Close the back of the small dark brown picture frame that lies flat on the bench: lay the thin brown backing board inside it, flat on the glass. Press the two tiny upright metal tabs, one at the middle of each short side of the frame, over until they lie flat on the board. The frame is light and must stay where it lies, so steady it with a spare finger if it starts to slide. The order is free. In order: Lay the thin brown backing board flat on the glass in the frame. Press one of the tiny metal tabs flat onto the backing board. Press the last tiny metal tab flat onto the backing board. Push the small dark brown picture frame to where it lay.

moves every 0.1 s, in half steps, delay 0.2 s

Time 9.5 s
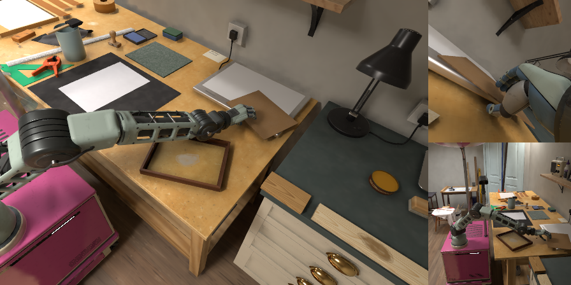C548 R545666426555574538561433542037t512515604i517564605m503564605r490564602l476566592e417618344

R513500509t500503500m500497500
R506496506r500497500l501497500
R500492502t500508499i500495500m500497500r500494500l501494500
R496488500t502521494i500489497m500494498
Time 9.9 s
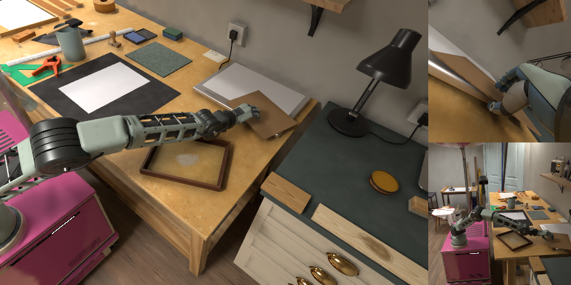C548 R548666429555574538561433543029t513520604i517561605m503561605r490561602l476563592e421623344

R496482500t502525492i500487497m500493498
R498476500498500502500t503526488i500486495m500493497
R498472500t502520490i500488496m500494498
R498466500t502517491i499486495
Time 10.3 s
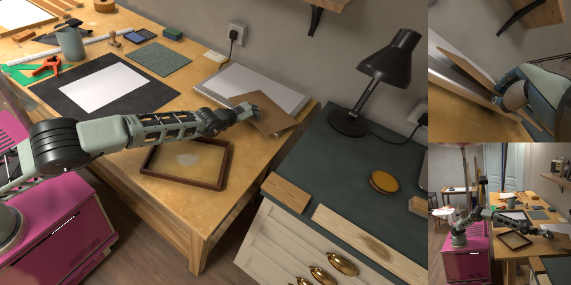C548 R548664429555574538561433543007t514534600i518553604m503555603r490556602l477558592e421623344

R500462502498500502500t502519490i499482494m500490498r500496500l500496500
R504456504t502519490i499481493m501489497r500495500l500494500
R506450506498500502500t503520489r500495500
R513442511498500502500t503522488i500482493m501490497r500495500l500495500
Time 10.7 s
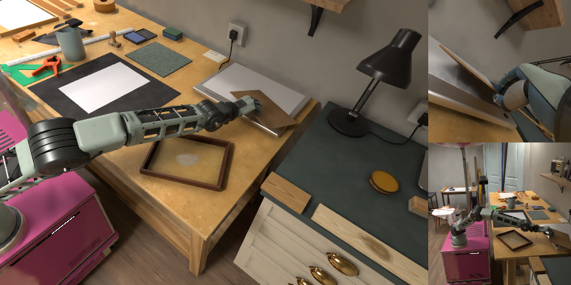C548 R549657429554575537562434543003t514537600i517551604m503553604r490554602l477556592e421622343

R521436517498500502500
R530432524498500504500t503522487i498482492m500491497r500495498
R532428526498498504500t502524486i494483492r501495498l500497500
R513426509498490502500
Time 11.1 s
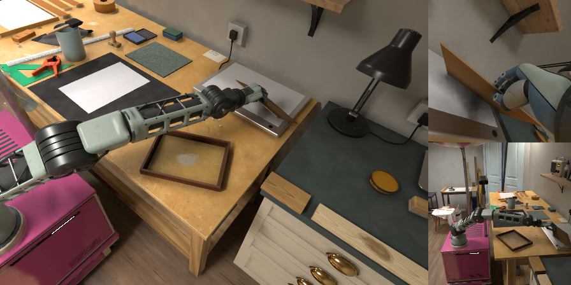C548 R553645432553577536563436544000t515537601i524547604m504549603r489549602l477550592e424626345

R491422489498482502500i499482492m500492497r501497499
R481424479498482502500i502480491m500492497r500499500
R481436485498484502500t504521488i503478490m500492497l500499500
R483448487498486502500
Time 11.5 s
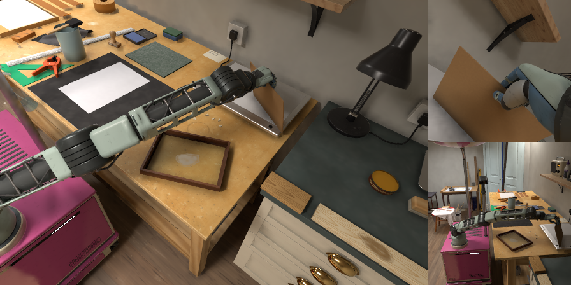C548 R555629433547579540561439551000t514541600i515550604m504548604r490546601l477547592e429637353

R487468491500490500500t502521488m500491496r500498499l500497499e498530566
R492488497500496500500e498516534
Rt501521487i500477488
hold
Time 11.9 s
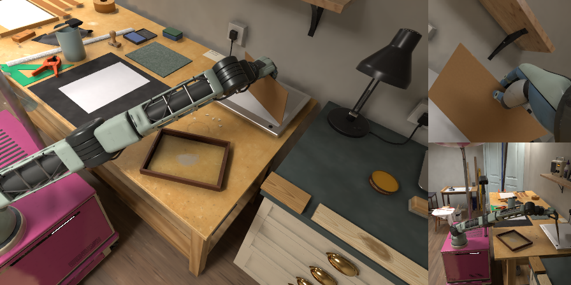C548 R552621431542580543557440556000t515541600i516550605m503547604r490546601l477546592e429642364

hold
Rr500500501
R492494495500496500500e503482458
R479494483500490498500e504460400
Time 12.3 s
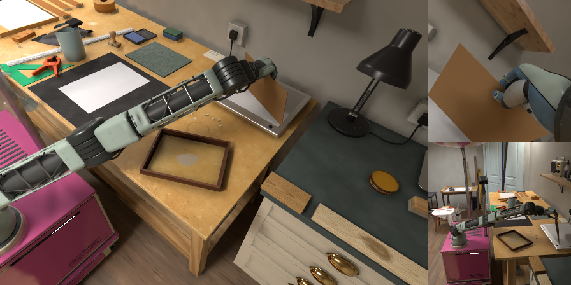C548 R552621431542580542557440556000t515540600i518549605m503547604r490546601l477545591e429643365

R460494464500480498500t500521487r500497499e500452366
R441500452500470500500
R432500444500466500500
R430498442502464500500
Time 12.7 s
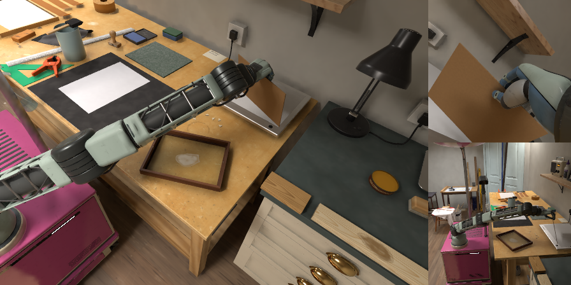C548 R546621426538580546550440563000t515540600i518549605m503547604r490545601l477545591e430636348

R428498440502462500500
R428500442500462500500
R428500442500462500500t499520488i499476487r500497499l501499500
R432500442500464500500
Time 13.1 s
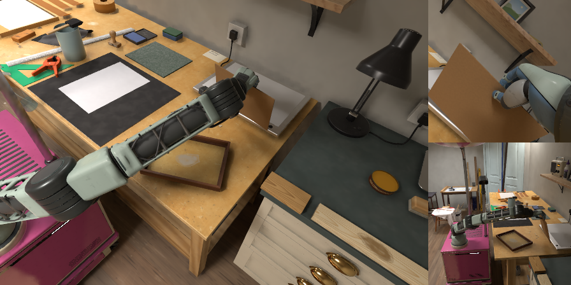C548 R531622414525580555532440573000t515540600i518549605m503547604r490545601l477545591e428633322

R432500442500464500500
R430502444500462500500
R432504446500464502500e499526450
R435504448500470502500
